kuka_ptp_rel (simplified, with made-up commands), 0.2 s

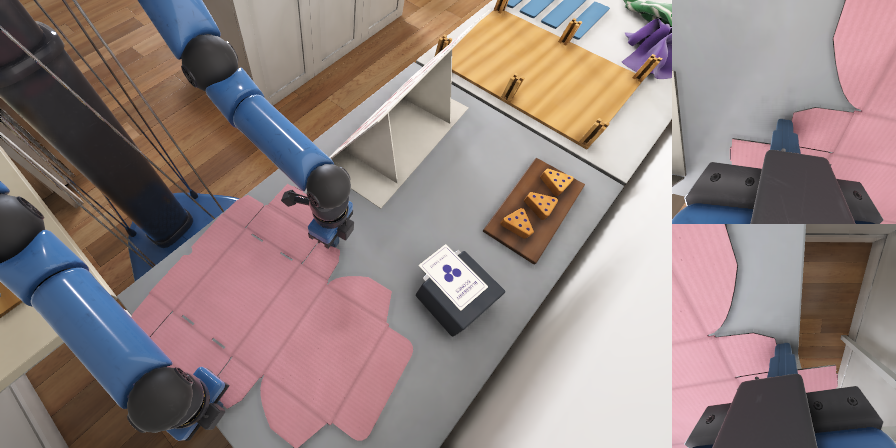R joints 5 34 48 -1 -82 -8, 622 -268 12, 0 -1 -100, 4 -100 1, 0. L joints -10 31 54 -1 -85 13, 603 127 12, 0 2 -100, 5 -100 -2, 0. Torso joints 747. Base. Camera 814 -146 748, -27 38 -89, 81 59 0

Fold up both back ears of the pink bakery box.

R: PTP_REL {A1 -0.04, A2 -0.14, A3 0.30, A4 -0.02, A5 -0.13, A6 0.04}
L: PTP_REL {A1 -0.05, A2 -0.24, A3 0.82, A4 0.05, A5 -0.50, A6 0.18}
L: GRIP(1.1)
SET_base({forward 0.1, left -0.4, turn_left -0.07})
